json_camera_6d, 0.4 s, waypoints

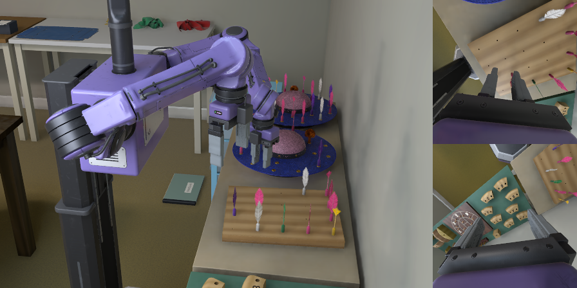R 30 14 1132, 0 89 45, 54 -38 75, 94. L 141 54 1626, 0 89 46, 77 29 -57, 32. Base. Camera 965, 0 -89 -45
{"right": {"position": [0.030, 0.014, 1.132], "rotation": [-0.840, -0.248, 0.483, 0.543, -0.380, 0.749], "gripper": 0.094}, "left": {"position": [0.141, 0.054, 1.626], "rotation": [0.635, -0.353, 0.687, 0.773, 0.288, -0.566], "gripper": 0.032}, "base": [0.000, 0.000, 0.000]}

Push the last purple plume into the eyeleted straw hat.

{"right": {"position": [0.030, 0.015, 1.132], "rotation": [-0.840, -0.248, 0.483, 0.543, -0.380, 0.749], "gripper": 0.094}, "left": {"position": [0.057, 0.107, 1.570], "rotation": [0.567, -0.375, 0.733, 0.824, 0.254, -0.507], "gripper": 0.032}, "base": [0.000, 0.000, 0.000]}
